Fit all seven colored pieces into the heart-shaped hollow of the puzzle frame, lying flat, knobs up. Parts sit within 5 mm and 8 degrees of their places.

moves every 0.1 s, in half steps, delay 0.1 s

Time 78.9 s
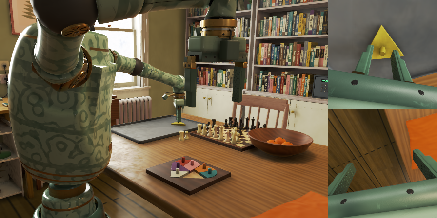C511 R527523392500600500587500550110e466480355 L522597651500600500492500600034e463517618

hold
hold
L500498500500500500466
hold
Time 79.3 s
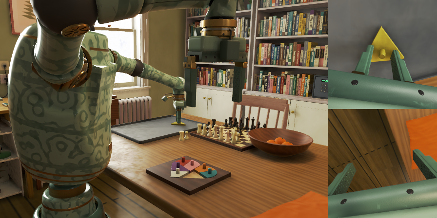C511 R527523392500600500587500550110e466480355 L522598651500600500492500600034e463517617

hold
hold
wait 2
L500488500
L500474498
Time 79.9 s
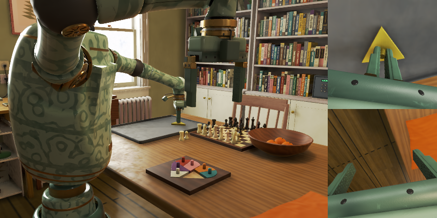C511 R527523392500600500587500550110e466480355 L522598651500600500492500600010e463517617

L499454492500502500500
L498438480500504500500
L500438450500516500500
L501450420500528500500
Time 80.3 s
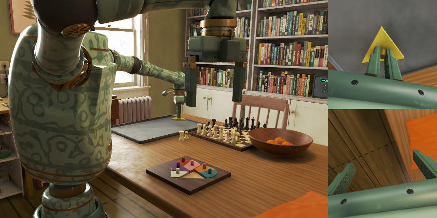C511 R527523392500600500587500550110e466480355 L522589649500600500493500600010e459513619

L504470401498534502500
L503488393498536502500
L505498391498536500500
L505500391498536500500
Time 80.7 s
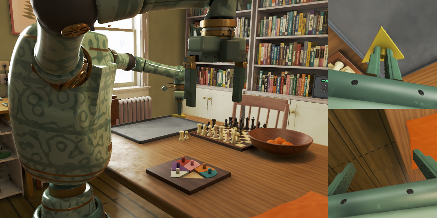C511 R527523392500600500587500550110e466480355 L522582629500600501517499599010e452510621

L503500391498536502500
L503502391498536502500
L505502391498536500500
L505500391498536500500
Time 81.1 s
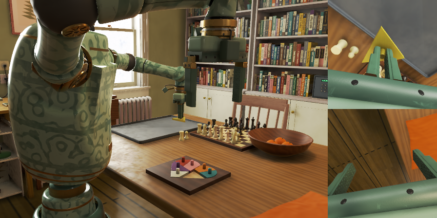C511 R527523392500600500587500550110e466480355 L523582606500600501543499590010e454511621

L503500391498536500500e539506491
L503500391500536500500e551504486
L505498393500536500500
L505498393498536502500
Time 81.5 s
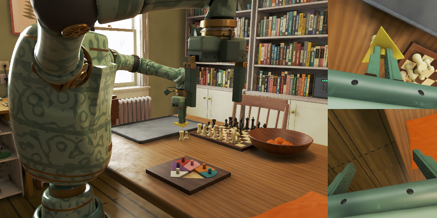C511 R527523392500600500587500550110e466481355 L523582582500600501566499575010e462512618

L505500393498536500500
L503500393500536500500
L503498395500536500500
L505498395500536500500
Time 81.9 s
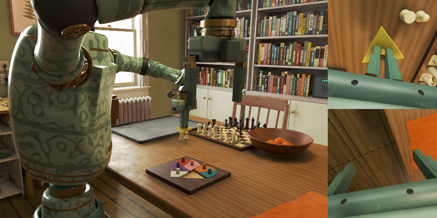C511 R527523392500600500587500550110e466481355 L524582558500600501584500554010e477516611

L505500393500536500500
L505500393498534500500
L503498395498534500500
L503498395500536500500
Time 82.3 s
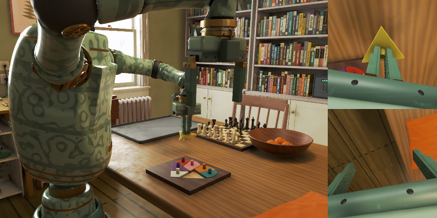C511 R527523392500600500587500550110e466481355 L525582534500600501596500529010e493519598

L505498395500536500500
L507498393498536498500
L505498393498536498500
L505500395500534500500
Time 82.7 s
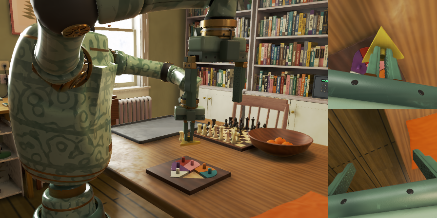C511 R527523392500600500587500550110e466481355 L525582511499600501600501502010e506521580

L505502395500534500500
L505506395498536498500
L506512401498534498500
L505520413498528498500
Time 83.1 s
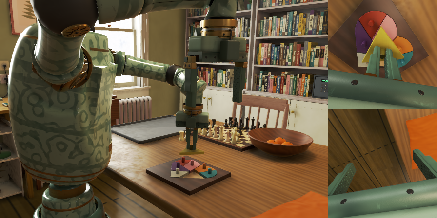C511 R527523392500600500587500550110e466481355 L525583490499600501598501478010e513523558

L503526438498518498500
L503524466
L501514488498502500500
L500504498
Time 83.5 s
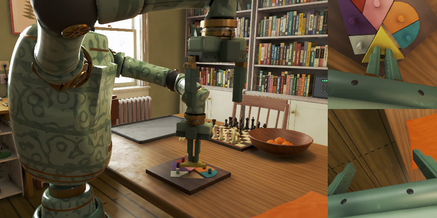C511 R527523392500600500587500550110e466481355 L526588473500600501592500461010e513527544

hold
hold
hold
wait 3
L500510502
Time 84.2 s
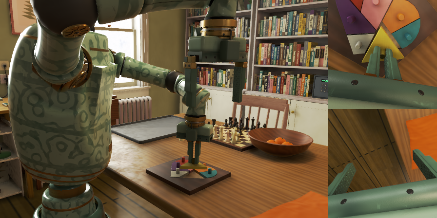C511 R527523392500600500587500550110e466481355 L526588472500600500592500461010e513528543

L500520504500498500500
L500522502
L500522500
L500522500
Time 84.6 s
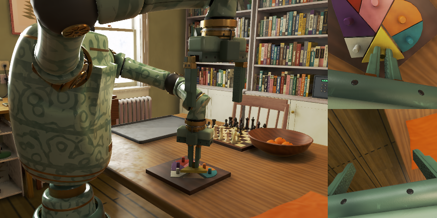C511 R527523392500600500587500550110e466481355 L526593473499600500592501462010e512530544

L500520500
L498514500
L498510500
L498508500
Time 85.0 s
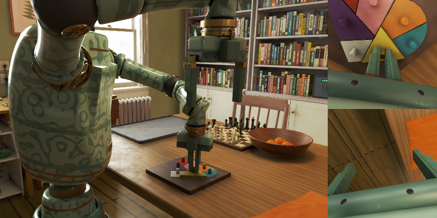C511 R527523392500600500587500550110e466481355 L526597473499600500592500462010e511533543

L500504498
L500502498
L500500500500500500514
L498500500
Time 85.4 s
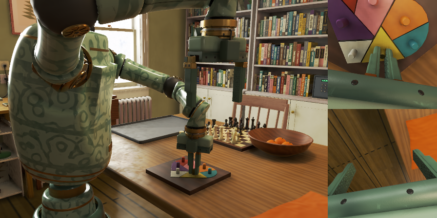C511 R527523392500600500587500550110e466481355 L526598472499600500592501462010e511534543

hold
hold
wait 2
L500488500
L500476502
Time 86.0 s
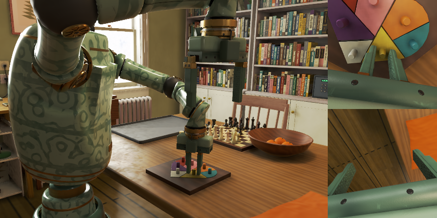C511 R527523392500600500587500550110e466481355 L526598472499600500592501462024e511534543

L498458502
L498440502
L492422505
L487410509502500500540
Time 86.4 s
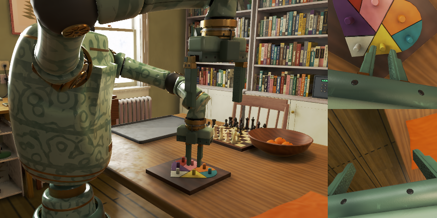C511 R527523392500600500587500550110e466481355 L526589473500600500592500462024e513528544

L479412516502500500540
L473420518500500500540
L477442516500500502540
L485462511500500502540
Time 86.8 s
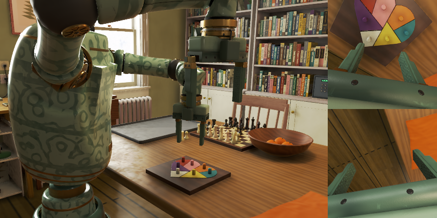C511 R527523392500600500587500550110e466481355 L522570476501600500592499462067e516514548

L493482507500500500513
L496494502
hold
hold
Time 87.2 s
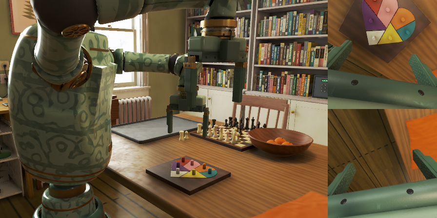C511 R527523392500600500587500550110e466481355 L520565477500600500592500461110e516510550

hold
hold
hold
hold
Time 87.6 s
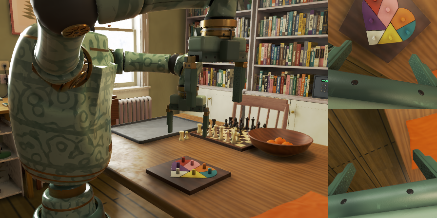C511 R527523392500600500587500550110e466481355 L520565477500600500592500461110e516510550

hold
hold
hold
hold
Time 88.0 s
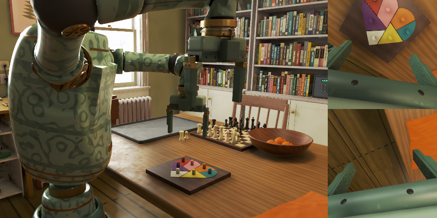C511 R527523392500600500587500550110e466481355 L520565477500600500592500461110e516510550

done
